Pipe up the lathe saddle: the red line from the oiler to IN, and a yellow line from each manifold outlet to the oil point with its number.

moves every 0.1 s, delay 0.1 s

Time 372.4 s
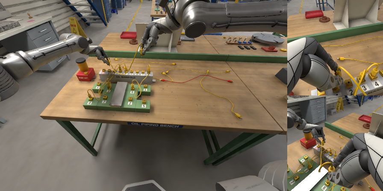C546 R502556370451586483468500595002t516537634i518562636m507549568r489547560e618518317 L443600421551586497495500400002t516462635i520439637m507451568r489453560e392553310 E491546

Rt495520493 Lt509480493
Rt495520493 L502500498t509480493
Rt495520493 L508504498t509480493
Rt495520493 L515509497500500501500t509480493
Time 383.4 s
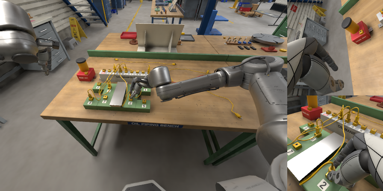C546 R485618361456588482468503595001t516538634i517561635m507549568r489547560e604560333 L396573358471595490533500405013t515470634i516429636m507453580r489457571e362519268 E491546

R501501499t500500499i500501500
Rt500500499
Rt500501500i500500499
Rt500499500i500501499
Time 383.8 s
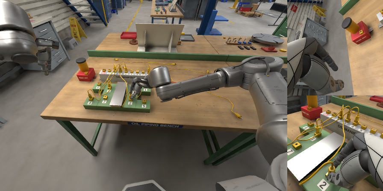C546 R486618361456588482468503595004t516536634i517563636m507549568r489547560e604561333 L396573358471595490533500405013t515470634i516429636m507453580r489457571e362519268 E491546

R502497500t499496500i499505500m500500501r500499501
R504493500t499493500i499508500m500498504r500498505
R508486501t499495500m500496506r500499506
R512478503500500499500t500498500i500503500m499499505r500499506
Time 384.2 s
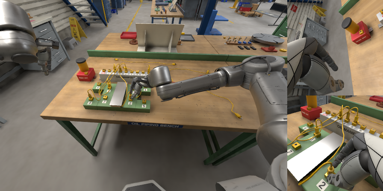C546 R486617361456588482468503595010t515532634i517568635m507548569r489546562e605560332 L396573357471595490533500405013t515470634i516429636m507453580r489457571e362519268 E491546

R518472505500501498500t500501500m499500503r500499505
R524468506501501497500i500499500m500500502r500498504
R529467507502502495500m500500502r500499503
R534466508502503493500m500500502e516461486
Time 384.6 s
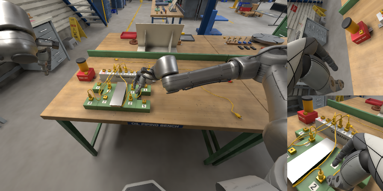C546 R494606364458589483469503595013t515530634i517572635m507546575r489544570e610549329 L396573357471595490533500405013t515470634i516429636m507453580r489457571e362519268 E491546

R538465508502504492500m500500502e518459482
R539465508502504492500m500500502e517462480
R541467509502504490500m500500502
R545470511503505487500m500500502
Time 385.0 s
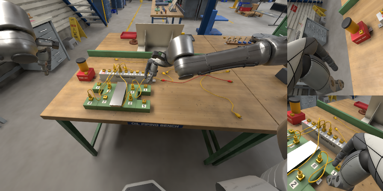C546 R509592368466594488475503597012t515531634i517571635m507546577r489543571e618533321 L396573357471595490533500405013t515470634i516429636m507453580r489457571e362519268 E491546

R547476512503506485500m500501502
R547483512503506484500
R547487513502506483500m500501502
R548488513502507482500e502486492
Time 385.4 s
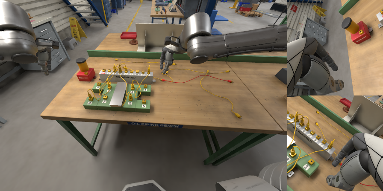C546 R530581374485599495483503599012t515531634i517571635m507546579r489543571e624523313 L396573358471595490533500405013t515470634i516429636m507453580r489457571e362519268 E491546

R548489513503507481500e502488493
R548489513503507481500e501492495
R546490513503506482500e500495497
R544491513503506483500e500496498
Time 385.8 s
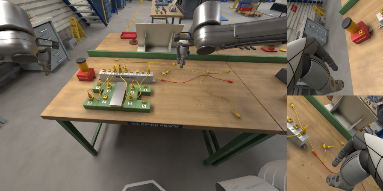C546 R552577380510599498494502600012t515531634i517571635m507547580r489543571e626518309 L396573358471595490533500405013t515470634i516429636m507453580r489457571e362519268 E491546

R535493510502505487500
R523495506501503491500
R512497503501502494500
R504499501
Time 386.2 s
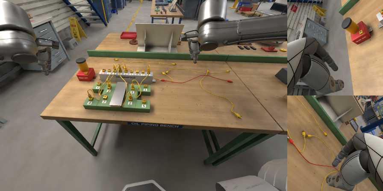C546 R567573384528596500501500600012t515531634i517571635m507547580r489543571e627516307 L396573358471595490533500405013t515470634i516429636m507453580r489457571e362519268 E491546

hold
L500499499
hold
B503498505
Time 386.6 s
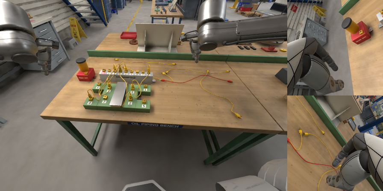C546 R569573385531595500502500600012t515531634i517571635m507547580r489543571e627516307 L396573358471595490533500405013t515470634i516429636m507453580r489457571e362519268 E491546

B510494518
B520489535
B528485550
B534482560
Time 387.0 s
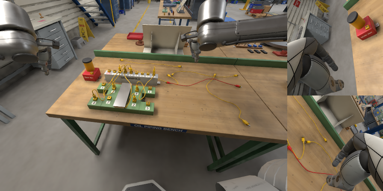C545 R568573386531595500502499600012t515531634i517571635m507547580r489543571e627517305 L396573358471595490533500405013t515470634i516429636m507453580r489457571e362519271 E491546

B537481565
B536481563
B532483556
B525487544
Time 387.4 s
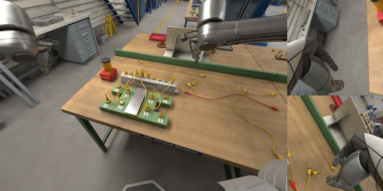C546 R568574385531595500502500600012t515531634i517571635m507547580r489543571e627517302 L396573357471595490533500405013t515470634i516429636m507453580r489457571e362519269 E491546

B516492529
hold
hold
hold
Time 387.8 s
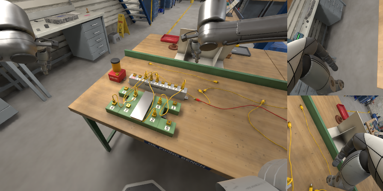C546 R569574384531595499502500600012t515531634i517571635m507547580r489543571e627516306 L396573357471595490533500405013t515470634i516429636m507453580r489457571e362519267 E491546

hold
hold
hold
hold
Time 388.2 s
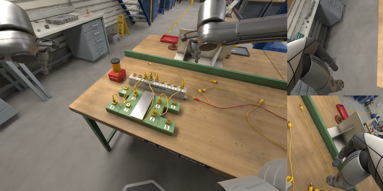C546 R568574385531595500502500600012t515531634i517571635m507547580r489543571e626517308 L396573358471595490533500405013t515470634i516429636m507453580r489457571e362519268 E491546

hold
hold
hold
R505502502499501498500t500498500i500502500 L499500502500501502500t500501500i500499500
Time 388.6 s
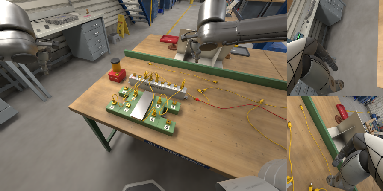C546 R568573385531595500502500600012t515531634i517571635m507547580r489543571e627517308 L396573358471595490533500405013t515470634i516429636m507453580r489457571e362519268 E491546

R511505506499503496500 L497501505499501504500t500502500i500498500
R519509512498506493500t500498500 L494503510498502507500
R528514517497508490500 L491504515498503510500
R534517521496509488500 L489505519498504512500
